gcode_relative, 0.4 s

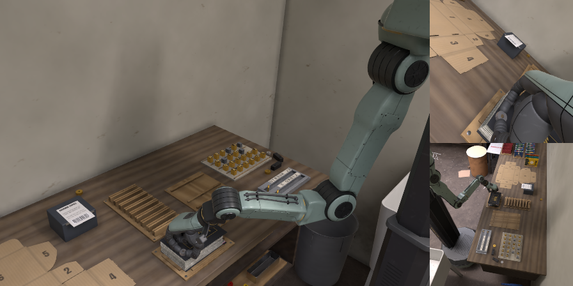R 315 491 50, 0 0 -100, 92 39 0, 5, tips 22 38 128, 24 71 130, 8 54 76, -13 52 68. Base. Camera -426 928 899, 71 -51 -48, -57 -82 3

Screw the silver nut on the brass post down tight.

G91 G1 X-2.1 Y-1.5 Z-0.1 A-0.1 B0.0 C-33.7 S0.0
